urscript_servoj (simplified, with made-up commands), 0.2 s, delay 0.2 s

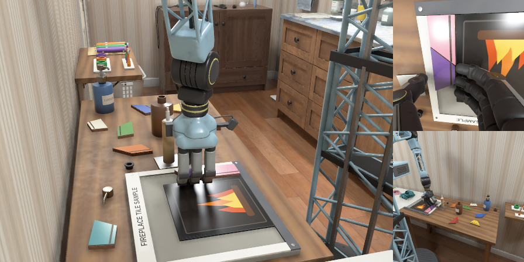R joints -10 74 -16 124 -35 -18 -35, 454 -82 33, -2 -9 -100, 29 95 -9, 59, tips 0 -81 175, 30 3 172, 0 1 172, -30 1 172. Torso joints 784. Camera 825 638 514, -43 -81 -41, -89 46 1
servoj([-0.1710, 1.2836, -0.2808, 2.1699, -0.6050, -0.3217, -0.6110])
rq_move(157)
set_thumb([0.000, -0.081, 0.175])
set_index([0.030, 0.003, 0.172])
set_middle([0.000, 0.001, 0.172])
set_ring([-0.030, 0.001, 0.172])
set_torso([0.784])

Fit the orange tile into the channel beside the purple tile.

servoj([-0.1721, 1.2750, -0.2816, 2.1738, -0.6108, -0.3180, -0.6146])
rq_move(153)
set_thumb([0.000, -0.082, 0.175])
set_index([0.030, 0.002, 0.172])
set_middle([0.000, 0.001, 0.173])
